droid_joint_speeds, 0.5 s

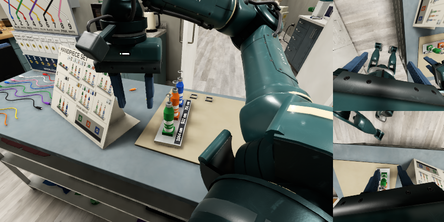R joints 122 57 -86 123 -58 106 119, 318 -214 272, 0 0 -100, 75 66 0, 49. L joints 150 10 -109 80 -32 97 -117, 352 8 401, 0 0 -100, 0 -100 0, 110. Torso joints 375. Base. Head -47 38. Camera 88 -63 456, 54 -58 -62, -73 -68 0

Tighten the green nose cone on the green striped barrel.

[0.00, -0.02, 0.00, 0.01, 0.01, -0.01, 0.03, 0.46, 0.00, 0.00, 0.00, 0.00, 0.00, 0.00, 0.00, 0.00, 0.000, 0.000, 0.000, 0.000, 0.00, 0.00]
